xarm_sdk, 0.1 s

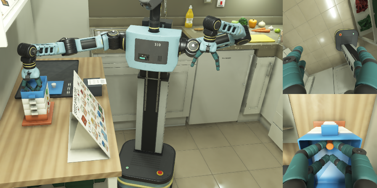R 510 -547 182, 0 0 -100, 35 -94 0, 9, tips 18 -13 131, 19 13 131, -19 5 130, -19 -7 130. L 260 309 325, 0 0 -100, -8 -100 0, 112, tips 19 66 131, 19 -66 131, -19 -66 131, -19 66 131. Base. Camera 1714 211 927, -86 -14 -49, -18 98 4
right.set_servo_cartesian([509.8, -546.8, 181.6, 179.8, -0.1, 20.7])
right.set_gripper_position(72)
right.move_thumb(18.4, -12.5, 131.1)
right.move_index(18.6, 13.2, 131.0)
right.move_middle(-18.6, 4.8, 130.4)
right.move_ring(-18.6, -6.8, 130.2)
left.set_servo_cartesian([260.4, 309.0, 325.0, -179.9, 0.2, -4.6])
left.set_gripper_position(850)
left.move_thumb(18.6, 66.1, 131.0)
left.move_index(18.6, -66.1, 131.0)
left.move_middle(-18.6, -66.1, 131.0)
left.move_ring(-18.6, 66.1, 131.0)
base.move(0.0, 0.0, 0.0)

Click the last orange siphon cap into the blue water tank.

right.set_servo_cartesian([509.7, -546.9, 181.1, 179.8, -0.1, 20.7])
right.set_gripper_position(0)
right.move_thumb(18.4, -3.3, 127.8)
right.move_index(18.6, -0.8, 125.1)
right.move_middle(-18.6, -6.9, 124.8)
right.move_ring(-18.6, 4.6, 124.6)
left.set_servo_cartesian([260.2, 309.0, 325.0, -179.9, 0.2, -4.6])
base.move(-0.1, 0.0, 0.0)
